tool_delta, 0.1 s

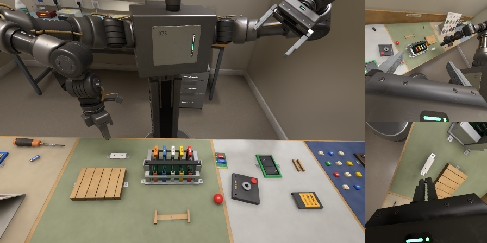R -253 509 412, 9 99 -9, 71 -12 -69, 8. L 278 168 526, -66 58 -47, -72 -33 60, 110. Base. Camera 639, 5 71 70, 100 -7 0

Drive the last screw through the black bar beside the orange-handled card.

R509540476513500493493 L500500500 B500500500
